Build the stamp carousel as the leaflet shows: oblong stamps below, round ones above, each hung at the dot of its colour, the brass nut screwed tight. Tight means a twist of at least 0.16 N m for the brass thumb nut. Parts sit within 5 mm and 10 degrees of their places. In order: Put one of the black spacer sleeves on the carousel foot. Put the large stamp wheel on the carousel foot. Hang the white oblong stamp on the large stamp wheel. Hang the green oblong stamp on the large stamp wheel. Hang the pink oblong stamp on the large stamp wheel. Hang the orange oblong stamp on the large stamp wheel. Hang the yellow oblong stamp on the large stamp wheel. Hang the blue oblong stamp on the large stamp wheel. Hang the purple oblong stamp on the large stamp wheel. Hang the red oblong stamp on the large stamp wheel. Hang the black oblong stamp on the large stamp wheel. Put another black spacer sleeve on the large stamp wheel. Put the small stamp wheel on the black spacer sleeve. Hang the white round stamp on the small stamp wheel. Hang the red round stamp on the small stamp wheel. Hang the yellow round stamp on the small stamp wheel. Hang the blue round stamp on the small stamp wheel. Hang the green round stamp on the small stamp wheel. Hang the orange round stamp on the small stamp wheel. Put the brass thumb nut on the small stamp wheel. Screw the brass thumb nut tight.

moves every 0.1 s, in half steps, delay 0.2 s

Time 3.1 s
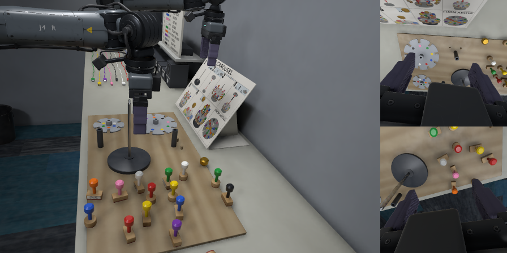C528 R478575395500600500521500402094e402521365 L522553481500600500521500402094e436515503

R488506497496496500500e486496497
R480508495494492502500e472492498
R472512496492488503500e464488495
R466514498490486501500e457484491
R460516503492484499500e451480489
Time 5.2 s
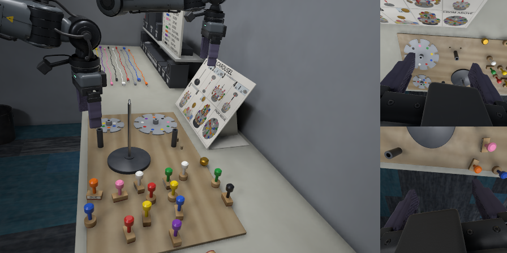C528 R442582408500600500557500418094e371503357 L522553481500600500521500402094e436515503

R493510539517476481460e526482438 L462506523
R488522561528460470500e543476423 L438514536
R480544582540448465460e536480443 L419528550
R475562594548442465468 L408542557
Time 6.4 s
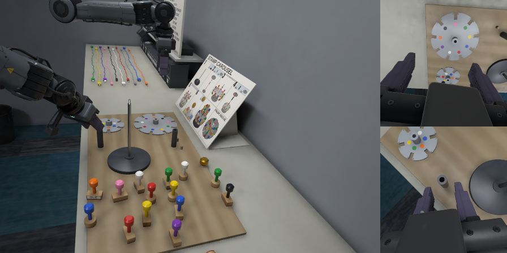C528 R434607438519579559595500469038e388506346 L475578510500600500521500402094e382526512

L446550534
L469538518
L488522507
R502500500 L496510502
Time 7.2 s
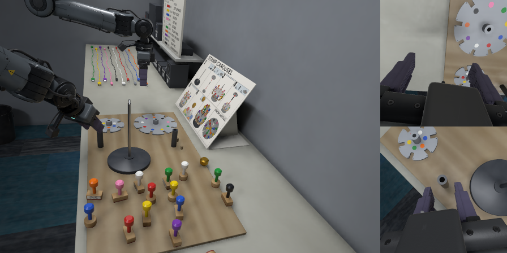C528 R434607438519579559595500469038e388506346 L459592520500600500521500402094e370524509

R504526522
R508538533
R509544535500500500462
R506532526
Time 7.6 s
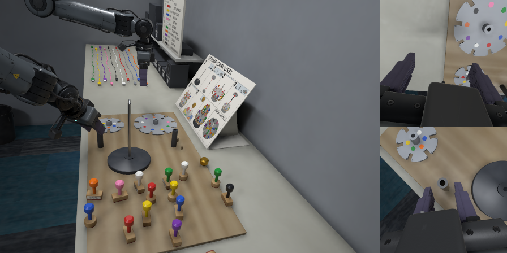C528 R436614443519579559595500469038e389510351 L459592520500600500521500402094e370524510

R503514510
hold
R500500500
hold
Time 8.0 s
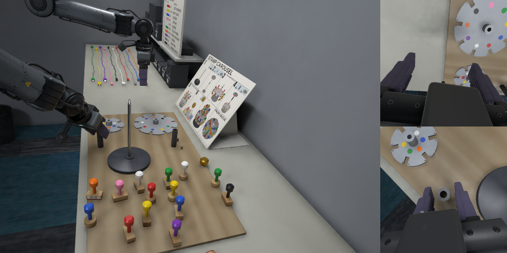C528 R436617445519579559595500469020e391513356 L459592520500600500521500402094e370524509

hold
hold
hold
R500488500
R500470500
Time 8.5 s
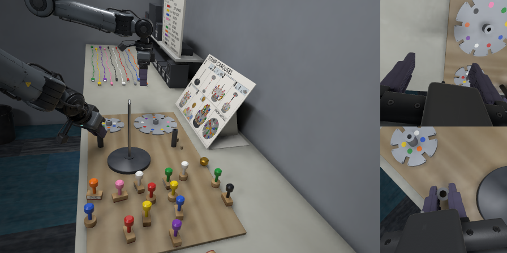C528 R436617445519579559595500469019e391513356 L459592520500600500521500402094e370524509

R500434498
R502402498
R506384496
R516376493
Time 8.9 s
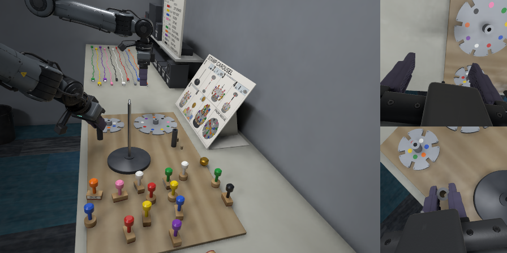C528 R437600445519579558595500469019e388508349 L459592520500600500521500402094e370524509

R541374479
R567376461
R591382447
R598396443
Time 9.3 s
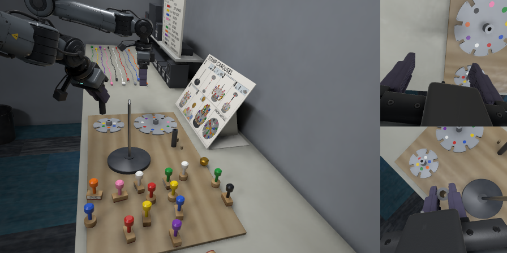C528 R445575440519579558595500469019e391500336 L459592520500600500521500402094e370524509

R587428452
R566464463
R539488479
R517498491
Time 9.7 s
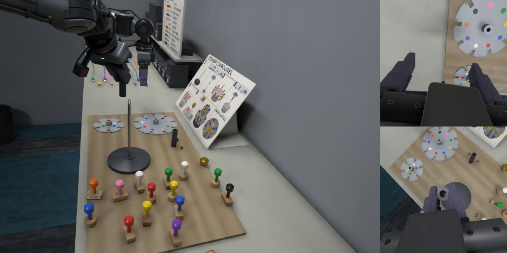C528 R464559429519579559595500469019e409493325 L459592520500600500521500402094e370524509

hold
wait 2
R500502498
R502504498
R502508498
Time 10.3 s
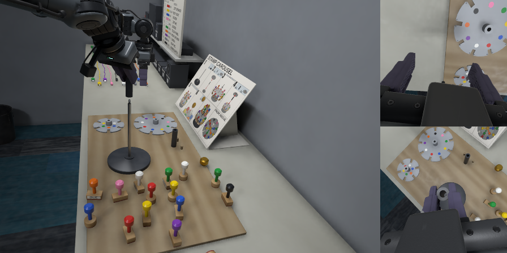C528 R465559429519579559595500469019e411492324 L459592520500600500521500402094e370524509

R502510500
R500510500
R500510500
R500512500
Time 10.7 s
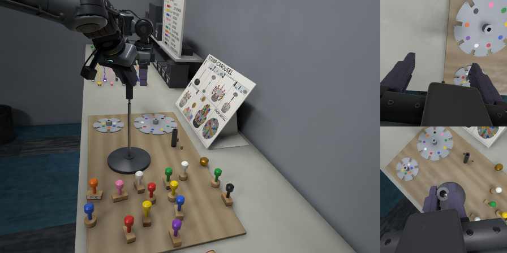C528 R465561428519579559595500469019e411493325 L459592520500600500521500402094e370524509

R500512500
R500510502
R500510500
R500510500
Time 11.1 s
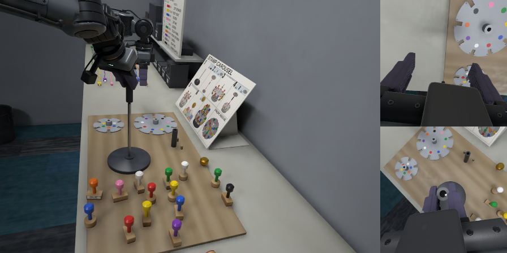C528 R465563428519579559595500469019e410494325 L459592520500600500521500402094e370524509

R500510500
R500508500
hold
hold
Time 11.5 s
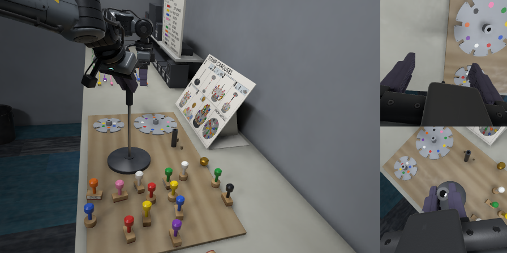C528 R465566428519579559595500469019e409495326 L459592520500600500521500402094e370524509

hold
R500506500
R500518500
R500538500
R502556500
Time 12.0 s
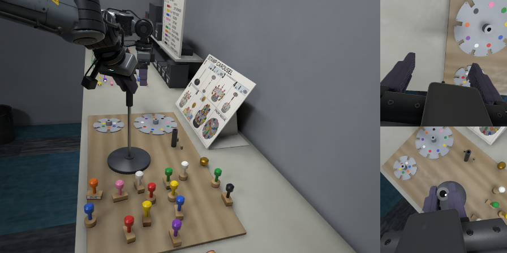C528 R465567428519579559595500469019e409496327 L459592520500600500521500402094e370524509

R500566500
R500570500
R500570500
R500570500
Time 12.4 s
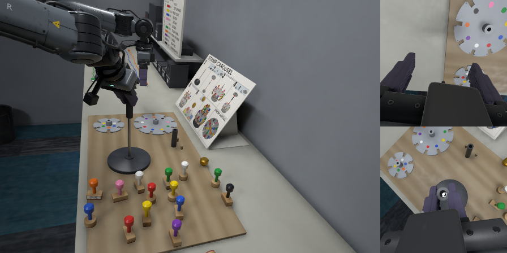C528 R465582428519579559595500469019e407501332 L459592520500600500521500402094e370524510

R500570498
R500570500
R500570500
R502566498
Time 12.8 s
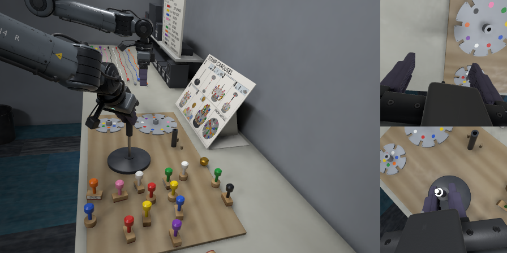C528 R465598428519579559595500469019e407507338 L459592520500600500521500402094e370524510

R500554500
R502538500500502498500
R500524498
R500514500500500500519
